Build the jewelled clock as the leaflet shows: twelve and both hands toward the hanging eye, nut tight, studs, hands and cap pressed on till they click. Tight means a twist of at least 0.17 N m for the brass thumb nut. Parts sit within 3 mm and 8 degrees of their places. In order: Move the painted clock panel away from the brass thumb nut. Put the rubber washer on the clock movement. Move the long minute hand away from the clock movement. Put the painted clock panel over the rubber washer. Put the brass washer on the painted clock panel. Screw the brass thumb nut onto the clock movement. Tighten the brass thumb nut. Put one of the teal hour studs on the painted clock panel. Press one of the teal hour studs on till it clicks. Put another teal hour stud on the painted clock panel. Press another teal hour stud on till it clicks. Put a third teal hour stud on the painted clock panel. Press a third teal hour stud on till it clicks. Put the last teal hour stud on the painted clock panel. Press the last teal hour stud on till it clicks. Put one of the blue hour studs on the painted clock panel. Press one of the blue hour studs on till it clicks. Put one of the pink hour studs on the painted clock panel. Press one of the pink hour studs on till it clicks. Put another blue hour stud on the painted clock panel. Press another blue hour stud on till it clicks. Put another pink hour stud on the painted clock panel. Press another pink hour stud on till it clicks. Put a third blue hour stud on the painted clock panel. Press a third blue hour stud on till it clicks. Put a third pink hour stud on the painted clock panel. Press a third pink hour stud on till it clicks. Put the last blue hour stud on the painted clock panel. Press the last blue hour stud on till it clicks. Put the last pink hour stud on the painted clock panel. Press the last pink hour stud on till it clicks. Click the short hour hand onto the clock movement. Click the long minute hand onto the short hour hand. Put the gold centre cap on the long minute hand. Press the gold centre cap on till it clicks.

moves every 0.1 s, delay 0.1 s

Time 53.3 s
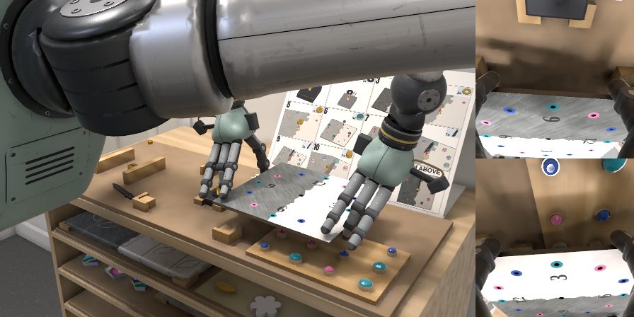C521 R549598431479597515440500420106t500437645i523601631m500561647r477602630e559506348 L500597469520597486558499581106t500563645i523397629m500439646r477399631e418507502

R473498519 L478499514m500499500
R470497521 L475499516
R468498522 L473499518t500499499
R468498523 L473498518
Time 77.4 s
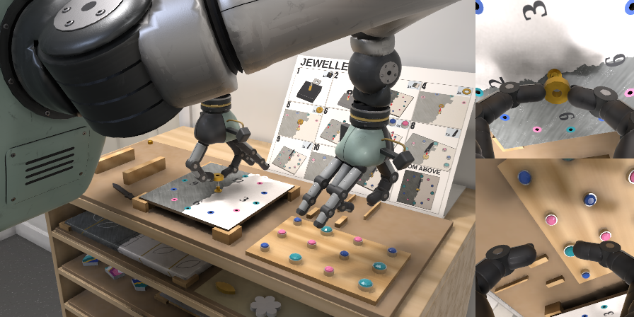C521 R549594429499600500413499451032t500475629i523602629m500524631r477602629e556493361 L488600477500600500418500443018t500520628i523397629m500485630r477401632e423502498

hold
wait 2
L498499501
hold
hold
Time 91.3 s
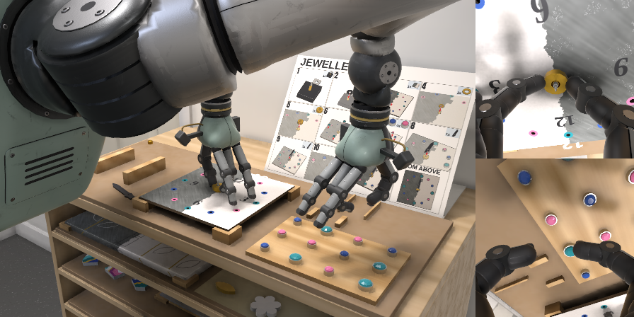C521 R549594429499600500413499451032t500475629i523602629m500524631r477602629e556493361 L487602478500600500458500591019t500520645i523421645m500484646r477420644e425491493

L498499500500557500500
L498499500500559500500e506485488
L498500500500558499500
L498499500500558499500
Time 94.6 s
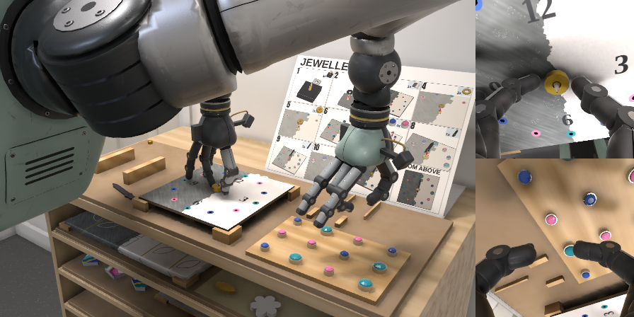C521 R549594429499600500413499451032t500475629i523602629m500524631r477602629e556493361 L487602478500600499568500427030t500526645i523421645m500478646r477421644e425491493

L498500499500444501500i500487492m500499500r500484490
L499500499500443500500i500488492r500487491
L499499499500444500500i500490493r500492494e499511504
L499499500500444500500i500493494r500495496e501506501
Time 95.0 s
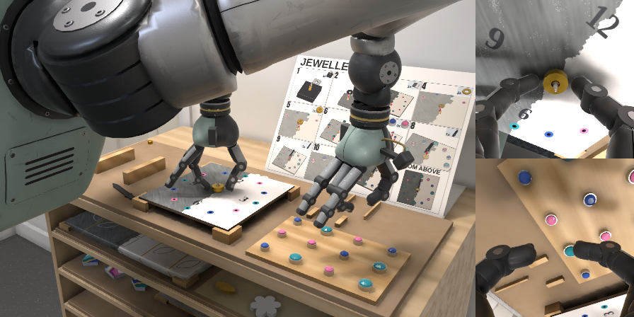C521 R549594429499600500413499451032t500475629i523602629m500524631r477602629e556493361 L487603478500600499599500513031t500525645i523403634m500477646r477401633e423499497

L499499499500444500500
L499499499500443500500i500497497
L499499500500444501500i500497498r500499499e503508500
L499500499500443501500e503503499
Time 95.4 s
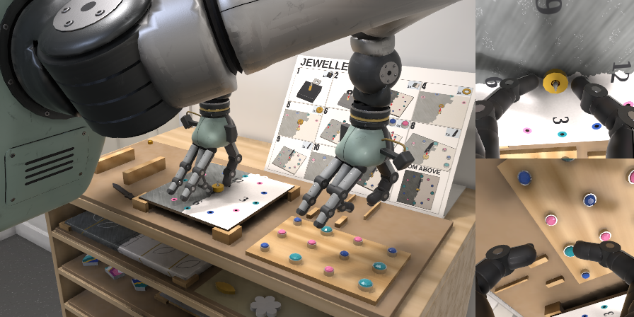C521 R549594429499600500413499451032t500475629i523602629m500524631r477602629e556493361 L487602478500600500555500583031t500525645i523400632m500477646r477398630e423503498

L500499499500444500500e504498497
L499499499500444500500e501499499
L499499500500444500500i500499499e501503500
L499500500500444500500e502501499
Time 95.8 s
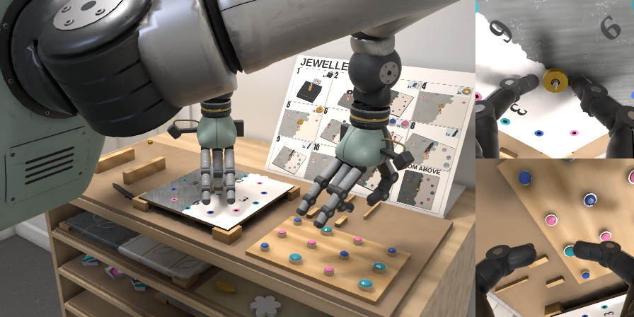C521 R549594429499600500413499451032t500475629i523602629m500524631r477602629e556493361 L487602477500600500474500596031t500525645i523398630m500477646r477399630e423503498

L499499500500444500500e503500498
L499499500499445500500e501499499
L499499500499444500500e500500500
L499499500500443500500e502501499
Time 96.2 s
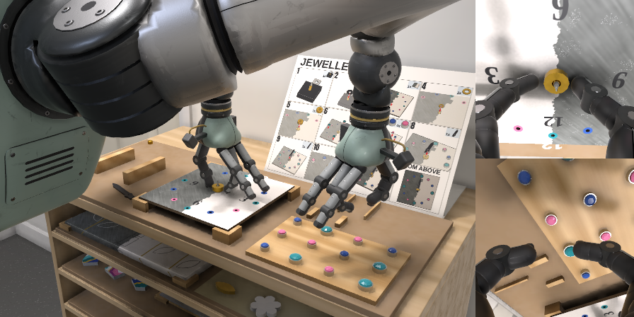C521 R549594429499600500413499451032t500475629i523602629m500524631r477602629e556493361 L488603478500600500416500553031t500525645i523398629m500477646r477399630e423502498

L498500500500443500500e502502499
L499499500500445500500
L499499501500449500500
L498499501500470500500
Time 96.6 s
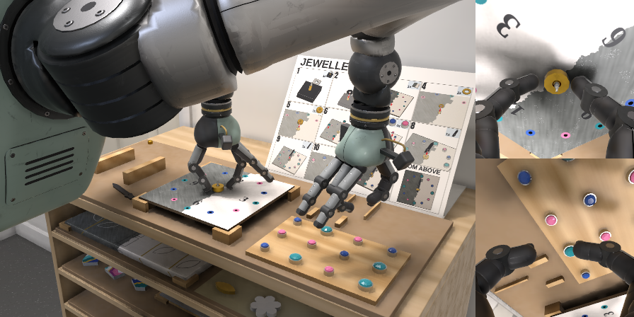C521 R549594429499600500413499451032t500475629i523602629m500524631r477602629e556493361 L488602478500600500408500462031t500525645i523397629m500477646r477399630e423505498

L498500500500490500500
hold
L499499499
hold
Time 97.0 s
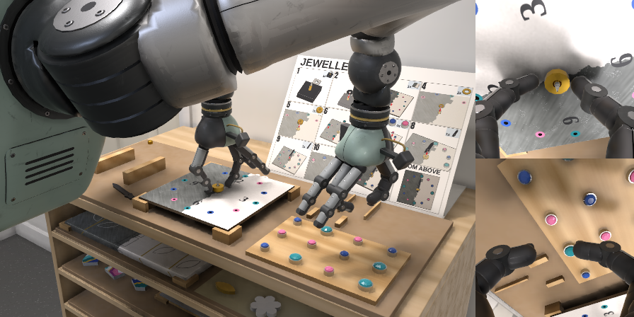C521 R549594429499600500413499451032t500475629i523602629m500524631r477602629e556493361 L488603478500600500416500446031t500525645i523397629m500477646r477399630e423506499

Lt500499499
Lt500495499m500503500
Lt500494500m500504500
Lm500504500
Lt500501500m500504500
Lm500504500
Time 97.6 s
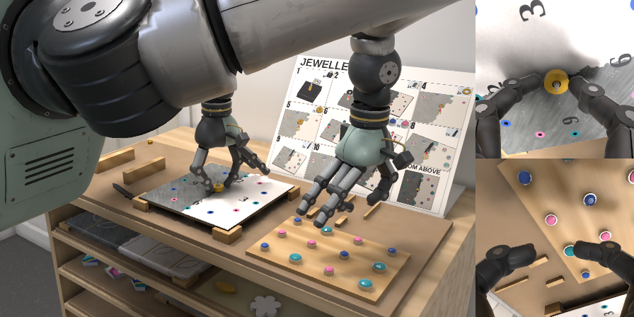C521 R549594429499600500413499451032t500475629i523602629m500524631r477602629e556493361 L488603478499600500416500447024t500522645i523397629m500481646r477399630e423506499

Lm500504500
Lm500505500
Lt500496499m500503499
Lt500491497i500504503m500509496r500501501
Lt500487496i500506505m500516493r500504504
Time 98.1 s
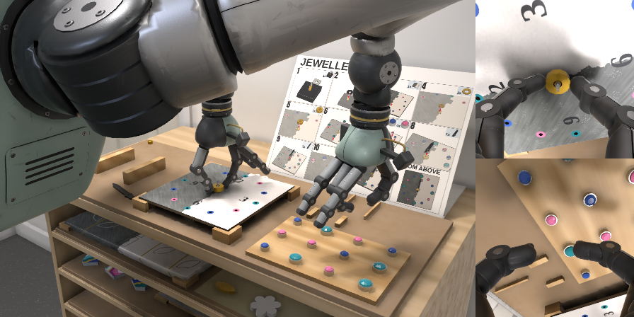C521 R549594429499600500413499451032t500475629i523602629m500524631r477602629e556493361 L488603478500600500416500447021t500523645i523399630m500484646r477399631e423506499

L498499499500515500500t500487495i500506505m500518492r500507506e502495498
L499499499500539500500t500487496i500506505m500518492r500507506
L499499499500553500500i500506505r500507505e503485495
L498499499500557499500i500507505r500506504
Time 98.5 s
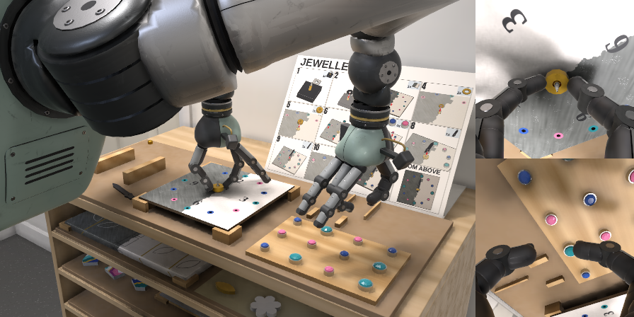C521 R549594429499600500413499451032t500475629i523602629m500524631r477602629e556493361 L488603478499600500400499493019t500521644i523406636m500485646r477407637e424502497

L498499500500557499500i500507504r500505503
L498499500500557500500i500506504r500505503e505487493
L498499500500557500500i500507504r500506503
L498499500500557499500e504484492
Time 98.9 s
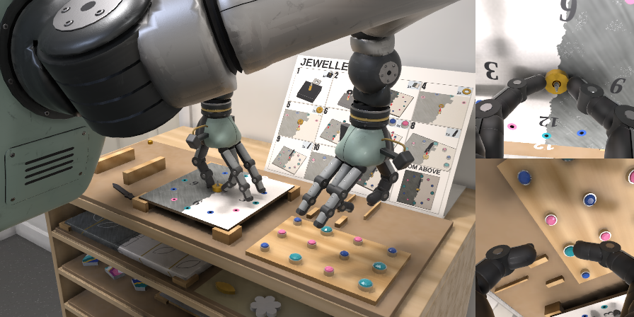C521 R549594429499600500413499451032t500475629i523602629m500524631r477602629e556493361 L488603477500600500430500571019t500521644i523414641m500484646r477414641e425496495

L498500500500556499500m500519492r500505503
L498500500500558500500i500503501r500505503
L498499500500558500500e506485489
L498499500500557499500i500503501r500502501
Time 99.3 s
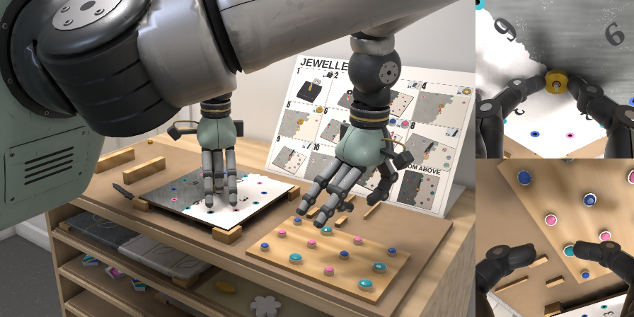C521 R549594429499600500413499451032t500475629i523602629m500524631r477602629e556493361 L487603477500600500509500600019t500521644i523419644m500484646r477420644e426489491

L498500500500556499500t500489496i500503501
L498500501500557499500e507486487
L498499501500558500500
L499499500501556500500e505495493
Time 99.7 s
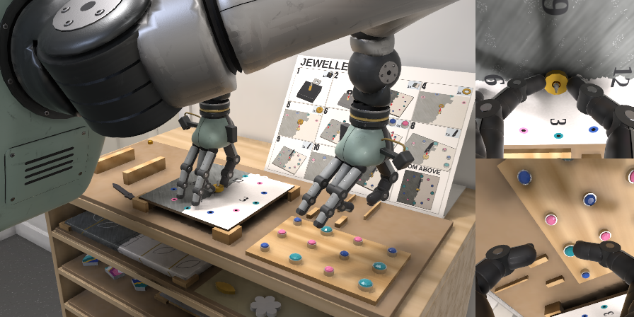C521 R549594429499600500413499451032t500475629i523602629m500524631r477602629e556493361 L487603478500600500581500558019t500521644i523422645m500484646r477420645e429482486

L499500500500557499500e501503501
L499500501499558499500e500502501
L499499501500558499500e501502500
L499499500501557500500e501503501
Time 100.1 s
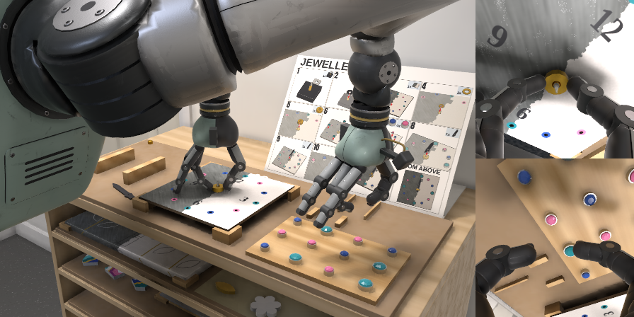C521 R549594429499600500413499451032t500475629i523602629m500524631r477602629e556493361 L487603478500600499599500486019t500521644i523422645m500484646r477420645e429482486

L499500500500556500500e502503500
L499500500500557500500e502501499
L499499500500557499500e501503501
L499500500500557499500e501504502
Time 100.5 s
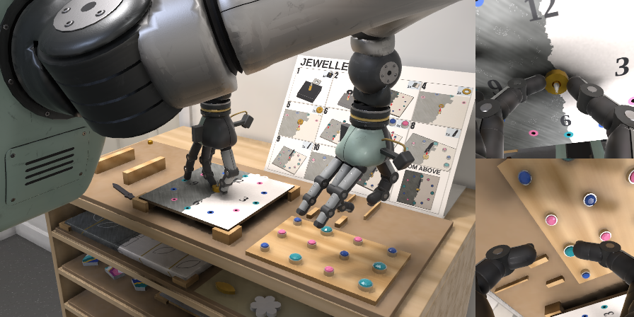C521 R549594429499600500413499451032t500475629i523602629m500524631r477602629e556493361 L487603478500600500544500410019t500521644i523422645m500484646r477420645e429482486

L499500500500557500500e502501499
L499500499500556500500
L499500499500543500500
L499499499500518500500
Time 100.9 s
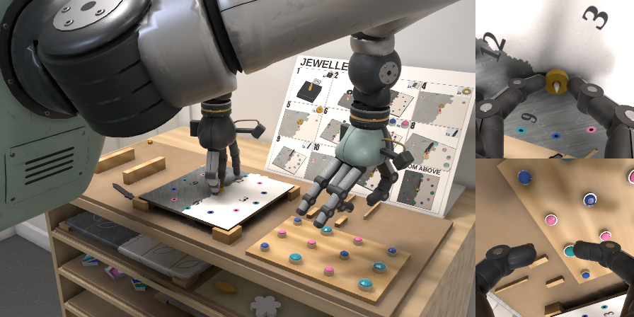C521 R549594429499600500413499451032t500475629i523602629m500524631r477602629e556493361 L488603478499600500469500405019t500521644i523422645m500484646r477420645e430480484

hold
L498500500
hold
hold
Lt500492498m500514495
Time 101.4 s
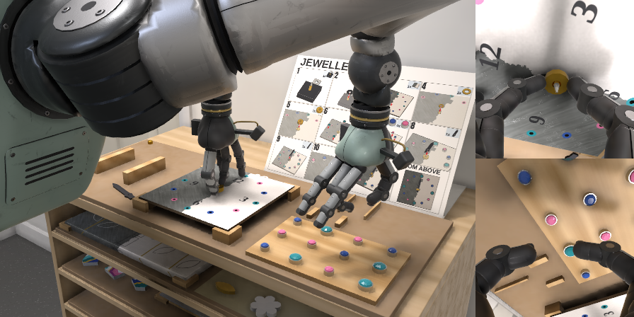C521 R549594429499600500413499451032t500475629i523602629m500524631r477602629e556493361 L488603478499600500465500406019t500521644i523422645m500484646r477420645e430480483

L498499500500499500500t500498500m500504499
L498499500500495500500t500501500m500499500
L498500500500488500500
L499500500500471499500t500501500
L499499499500453499500m500499500e492522519
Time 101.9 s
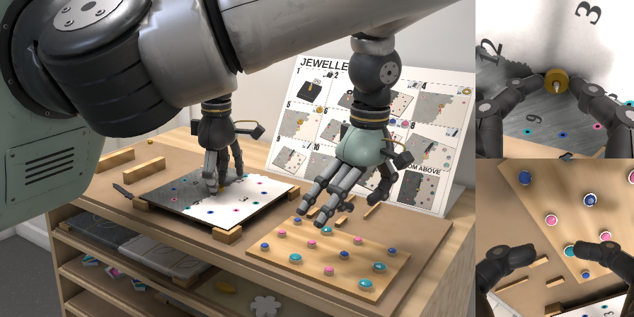C521 R549594429499600500413499451032t500475629i523602629m500524631r477602629e556493361 L487603478499600500480500402022t500522645i523422645m500482646r477420645e429482485

L498499499500445500500t500503500m500497500
L498500500500443500500
L499499500500444500500t500502500
L499499499500442500500t500500499i500490495m500497500r500491495
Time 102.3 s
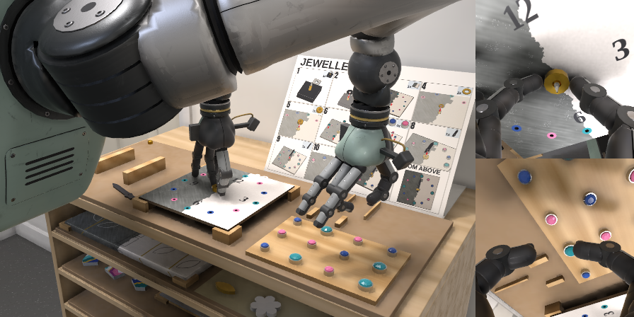C521 R549594429499600500413499451032t500475629i523602629m500524631r477602629e556493361 L487603478500600500558500418027t500525645i523422645m500480646r477420645e425491493

L499499499500443500500t500499500i500486492m500497500r500487493
L498499499500444501500t500500501i500484490r500484490
L498499500500444500500t500501500i500486491r500487491
L499500499500443500500i500490493r500493494e499511504
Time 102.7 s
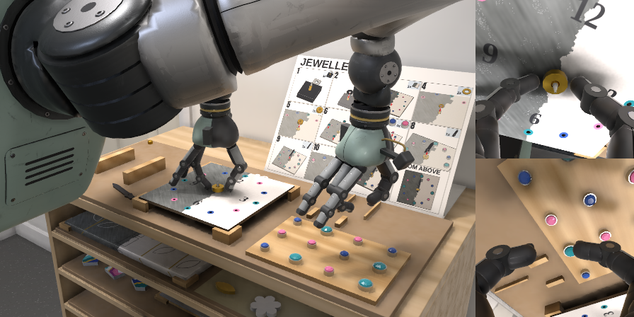C521 R549594429499600500413499451032t500475629i523602629m500524631r477602629e556493361 L487603478500600500598500480030t500525645i523409638m500477646r477408638e424496496

L499500499500443500500i500494495r500496496
L499499499500443500500r500496496e500511503
L499499499500443500500i500496496r500492493
L500499499499443500500i500496496e500509502
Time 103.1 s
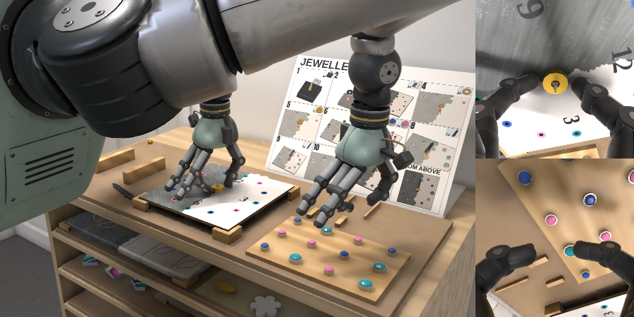C521 R549594429499600500413499451032t500475629i523602629m500524631r477602629e556493361 L487603478500600500571500570031t500525645i523402633m500477646r477403634e423503498

L499500499499444500500r500496496e504499497
L499499500500443500500r500498498
L499498499500443501500e502501499
L499500500500443501500i500494494r500496497e503500498
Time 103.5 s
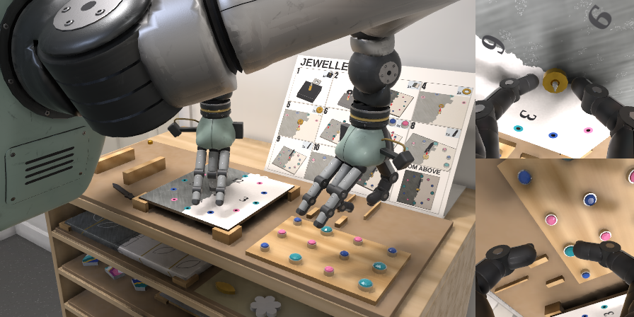C521 R549594429499600500413499451032t500475629i523602629m500524631r477602629e556493361 L487603477500600500493500600031t500526645i523402633m500477646r477400631e423503498

L500499500500444500500e502501499
L499499500500443500500i500496496r500499498e502501499
L499499500500443500500i500496496e501498499
L499499500500443500500e500500500
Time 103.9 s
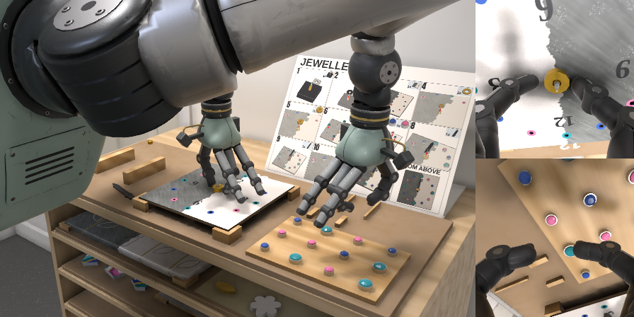C521 R549594429499600500413499451032t500475629i523602629m500524631r477602629e556493361 L488603478500600500420499560031t500526645i523401633m500477646r477398629e423503498

L499499500500444500500i500496496r500499500e502501499
L499500500500443500500r500501501e502501499
L499499500500443500500r500500501
L498499501500447500500e499512503
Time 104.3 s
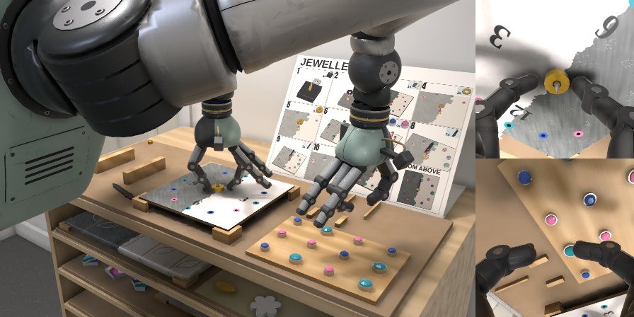C521 R549594429499600500413499451032t500475629i523602629m500524631r477602629e556493361 L488603478499600501402500478031t500526645i523402633m500477646r477398629e423504498

L498500501500468500500i500496496
L498499500500489500500
L498499499500498500500
hold
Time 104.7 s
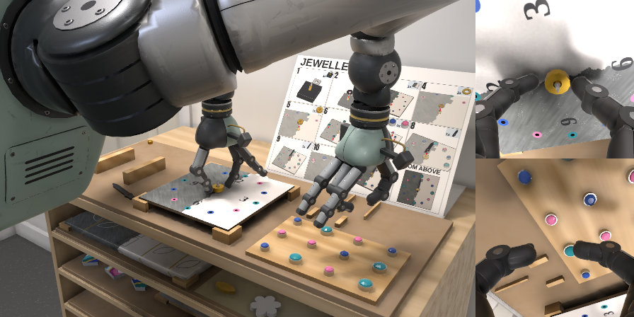C521 R549594429499600500413499451032t500475629i523602629m500524631r477602629e556493361 L488603478499600500419500442031t500526645i523402633m500477646r477397629e423506499

Li500496496
Lt500499500i500495496m500501500
Lt500496500m500505500
hold
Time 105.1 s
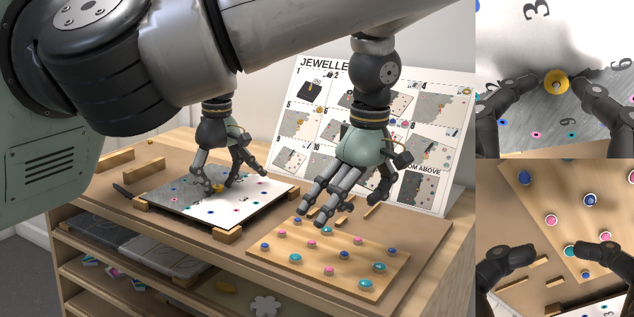C521 R549594429499600500413499451032t500475629i523602629m500524631r477602629e556493361 L488603478499600500419500442029t500525645i523400632m500478646r477397629e423506499

Lt500496500m500505500
Lt500499500m500505500
Lt500501500m500505500
Lt500497499m500504498
Lt500492498i500502501m500510496r500503503
Lt500487496i500505504m500517493r500506505
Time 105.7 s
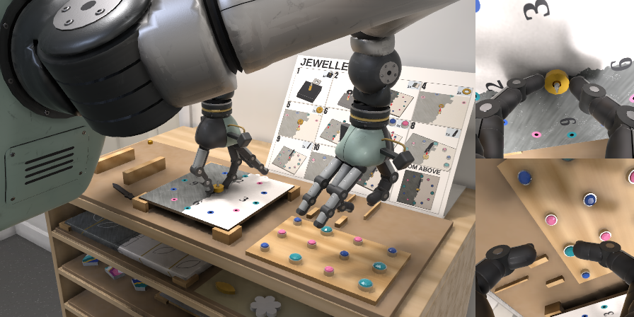C521 R549594429499600500413499451032t500475629i523602629m500524631r477602629e556493361 L488603478499600500419500442022t500523645i523399630m500483646r477397629e423506499

Lt500487496i500507506m500517493r500506505
L499499500500504499500t500487496i500506504m500518493r500506505
L499499500500524499500i500504503r500506505
L499499500500546500500i500503502r500506505e504488495
